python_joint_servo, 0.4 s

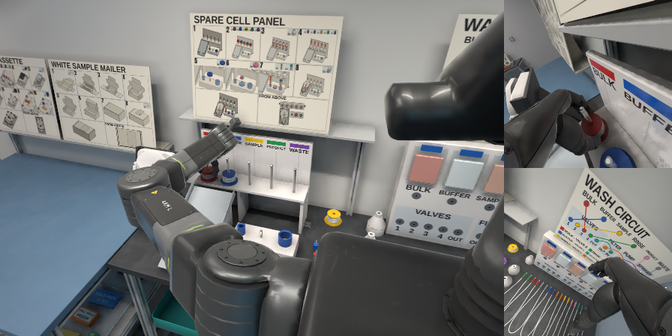R joints 109 44 -58 98 -101 110 -132, 449 -227 1345, -1 0 -100, 100 0 -1, 96, tips 15 -12 123, 21 106 124, 4 106 125, -13 107 122, -28 104 102. L joints 72 57 -75 66 37 -73 103, 593 569 991, 31 3 -95, -16 -98 -8, 38, tips 16 -16 125, 24 -70 126, 7 -69 126, -10 -43 56, -22 -42 51. Torso joints 363. Base. Camera -209 125 1567, 80 28 -53, 32 -95 -2
right.servo_j([1.909, 0.776, -1.012, 1.703, -1.754, 1.928, -2.308])
right.gripper.move(0.096)
right.move_thumb(0.015, -0.012, 0.123)
right.move_index(0.021, 0.106, 0.124)
right.move_middle(0.004, 0.106, 0.125)
right.move_ring(-0.013, 0.107, 0.122)
right.move_little(-0.028, 0.104, 0.102)
left.servo_j([1.260, 0.989, -1.305, 1.152, 0.652, -1.268, 1.798])
left.gripper.move(0.038)
left.move_thumb(0.016, -0.016, 0.125)
left.move_index(0.024, -0.070, 0.126)
left.move_middle(0.007, -0.069, 0.126)
left.move_ring(-0.010, -0.043, 0.056)
left.move_little(-0.022, -0.042, 0.051)
torso.move(0.363)
base.move(0.000, 0.000, 0.000)

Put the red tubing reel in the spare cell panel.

right.servo_j([1.910, 0.777, -1.012, 1.705, -1.754, 1.928, -2.307])
left.servo_j([1.283, 1.037, -1.284, 1.244, 0.663, -1.334, 1.792])
left.gripper.move(0.047)
left.move_thumb(0.016, -0.011, 0.125)
left.move_index(0.024, -0.078, 0.125)
left.move_middle(0.007, -0.077, 0.126)
left.move_ring(-0.010, -0.042, 0.057)
left.move_little(-0.021, -0.041, 0.051)
